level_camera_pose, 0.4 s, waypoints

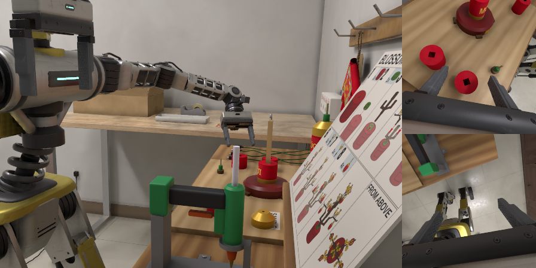R -206 39 530, 0 100 0, -33 0 -95, 110. L 149 286 1255, 13 75 -65, -98 0 -20, 80. Base. Camera 392, 0 20 98, 100 -2 0
R448510382500600500467500405110 L537571564513575435402500480080 B500500500

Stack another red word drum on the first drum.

L537572567513576436402500481080
